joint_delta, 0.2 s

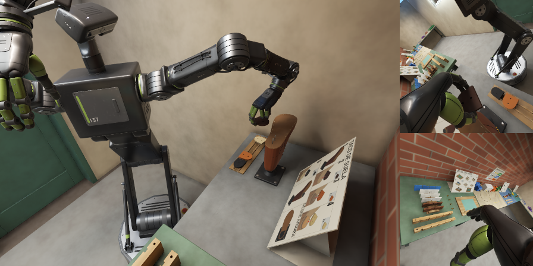R joints 134 9 -81 79 -85 101 -109, 426 35 607, 0 0 -100, 100 0 0, 96, tips 15 -12 123, 21 106 124, 4 106 125, -13 107 122, -28 104 102. L joints 133 50 91 79 49 100 -6, 88 615 280, 0 0 -100, -39 92 0, 53, tips 15 -13 124, 23 -81 125, 6 -81 125, -10 -42 56, -22 -42 51. Torso joints 471. Base. Camera 831 333 781, -82 2 -58, 9 99 -10

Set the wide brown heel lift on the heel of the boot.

L473471557483437489435486t501482497i499509499m500510498r500500500l500500500 B500500500
